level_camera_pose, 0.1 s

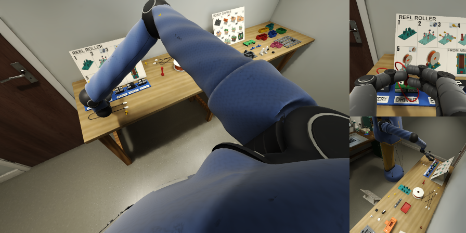R -486 595 625, -48 28 83, 87 1 50, 0, tips 0 -13 159, 15 4 160, -15 10 160. Base. Camera 1558, 0 82 57, 100 0 0
R379649406452528583587501550000t500500500i500500500m500500500 B500500500

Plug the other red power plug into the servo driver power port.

R372654409450512586587503550000t500509495i500494496m500492496
